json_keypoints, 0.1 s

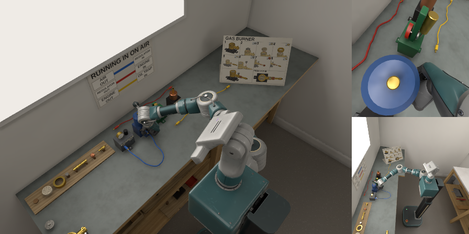R 648 -139 24, 23 40 -89, -11 -90 -43, 0, tips 14 36 105, 18 57 108, 7 45 62, -10 43 56, -22 42 51. Base. Camera -106 364 1227, 46 -45 -77, -72 -69 -3
{"arm": {"points": [620.4, -186.5, 131.0, 648.9, -129.7, 28.7, 646.7, -147.6, 20.1], "thumb": [14.5, 36.3, 105.2], "index": [18.5, 56.6, 108.0], "middle": [6.7, 45.4, 62.4], "ring": [-9.8, 42.8, 55.7], "little": [-21.7, 41.7, 50.8]}, "base": [0.0, 0.0, 0.000]}

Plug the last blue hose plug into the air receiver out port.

{"arm": {"points": [621.1, -189.3, 130.0, 647.3, -130.5, 28.2, 646.1, -149.0, 19.3], "thumb": [20.7, 57.8, 91.6], "index": [23.7, 34.9, 91.9], "middle": [6.8, 44.6, 62.4], "ring": [-10.0, 42.3, 55.9], "little": [-21.1, 41.0, 51.0]}, "base": [0.4, 0.1, 0.001]}
